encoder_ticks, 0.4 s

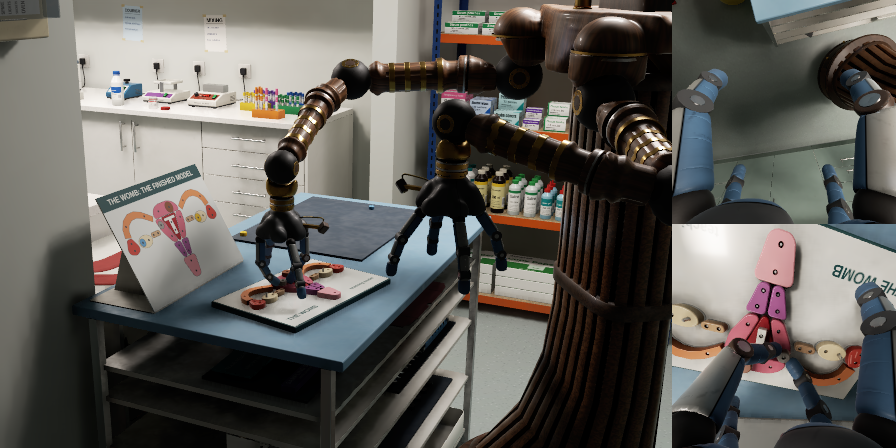R joints 19 90 -115 80 95 -65 45, 747 -42 49, 0 0 -100, 97 25 0, 16, tips 0 -18 179, 126 0 172, 0 17 179, -125 0 173. L joints 86 78 -83 131 85 -103 132, 479 432 234, 0 0 -100, -2 -100 0, 195, tips 0 110 179, 110 0 179, 0 -110 179, -110 0 179. Torso joints 400. Base. Camera 964 1904 774, -17 -94 -29, -98 17 1
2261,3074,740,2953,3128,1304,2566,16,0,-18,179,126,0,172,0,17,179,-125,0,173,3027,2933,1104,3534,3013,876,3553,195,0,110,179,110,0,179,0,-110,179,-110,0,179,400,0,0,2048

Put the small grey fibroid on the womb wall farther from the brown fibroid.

2262,3074,740,2953,3128,1305,2566,19,0,-20,179,126,0,171,0,18,178,-125,0,173,3027,2933,1104,3534,3013,876,3553,195,0,110,179,110,0,179,0,-110,179,-110,0,179,400,0,0,2048
